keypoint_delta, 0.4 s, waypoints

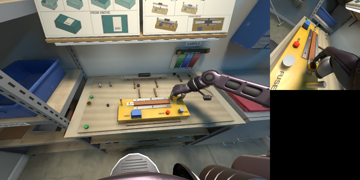R 235 437 310, 0 100 0, -96 0 27, 10, tips 12 23 104, 14 55 105, 6 38 58, -9 35 52, -18 34 47. Base. Camera 542, 0 75 66, 100 0 0

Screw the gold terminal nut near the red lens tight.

R500500500507500498493500502t501495500i499505500m500500499r500500500l500500500
